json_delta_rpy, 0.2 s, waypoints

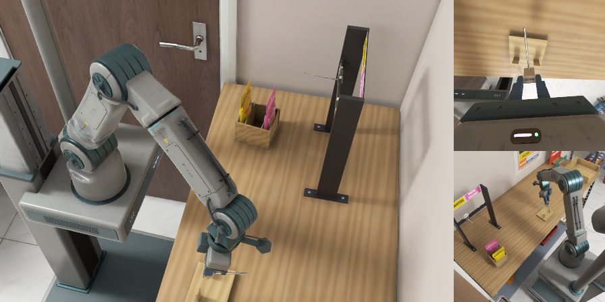R 438 -219 155, -25 -4 -97, 18 -98 0, 25. Base. Camera 612 -734 1256, -15 60 -78, 97 25 0

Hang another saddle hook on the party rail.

{"arm": {"position": {"x": 17.8, "y": 35.3, "z": 12.9}, "rotation": {"roll": 0.0, "pitch": 0.0, "yaw": 14.0}, "grip": 0.00}}
